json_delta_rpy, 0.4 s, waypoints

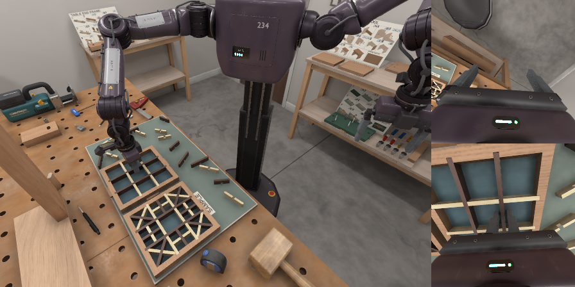R 496 -338 33, 1 0 -100, -50 -87 0, 17. L 330 433 290, 0 0 -100, 0 100 0, 110. Base. Camera 906 192 702, -67 -29 -68, -38 92 -2

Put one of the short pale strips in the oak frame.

{"right": {"position": {"x": -0.4, "y": 0.2, "z": 15.0}, "rotation": {"roll": -0.1, "pitch": -0.2, "yaw": -0.3}, "grip": 0.13}, "left": {"position": {"x": -0.1, "y": 0.1, "z": 0.3}}, "base": {"forward": -0.1, "left": -0.1, "turn_left": 0.0}}
